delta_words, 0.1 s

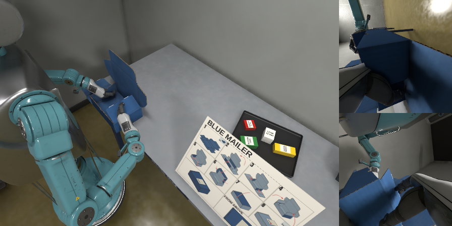R -197 761 582, -7 55 83, -42 -77 47, 80, tips 15 3 127, 20 97 127, 4 100 126. L -313 821 788, 59 61 53, -67 0 74, 0, tips 17 -36 124, 23 -49 125, 4 -49 123. Base. Camera 1622, 1 79 62, 100 -1 0

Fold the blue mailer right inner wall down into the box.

R left 2 down 9 away 11 tipnear 5 tipright 4 close 36t501527499i500480502m500490500 L down 11 away 3 tipaway 2 tipright 1t500482493i497512494m500501499 B500500500
